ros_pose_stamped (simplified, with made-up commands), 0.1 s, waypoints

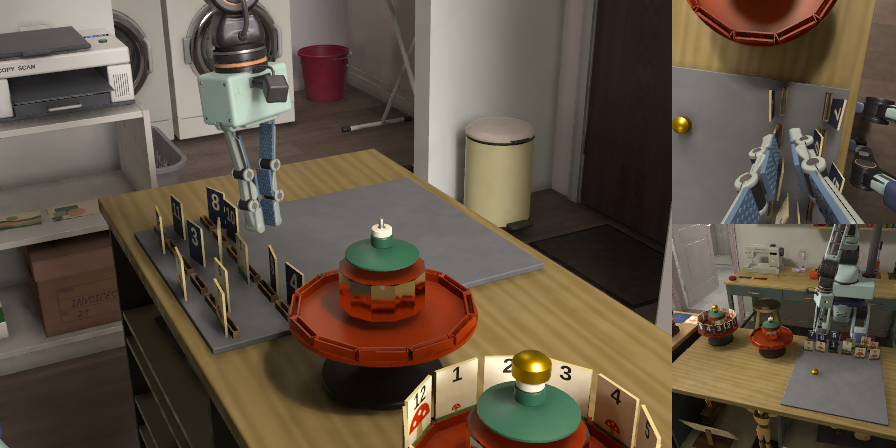R 461 -89 138, 4 -11 -99, -92 -40 1, 16. Base. Camera 119 -1088 582, 37 84 -40, 91 -42 -3
pose: {position: {x: 0.4609, y: -0.0891, z: 0.1381}, orientation: {x: 0.834, y: -0.548, z: 0.046, w: 0.035}}
gripper: {position: 0.0158}
base: {forward: 0.0000, left: 0.0000, turn_left: 0.000}

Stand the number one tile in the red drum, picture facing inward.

pose: {position: {x: 0.4588, y: -0.0598, z: 0.1251}, orientation: {x: 0.790, y: -0.612, z: 0.026, w: 0.026}}
base: {forward: 0.0000, left: 0.0001, turn_left: 0.000}
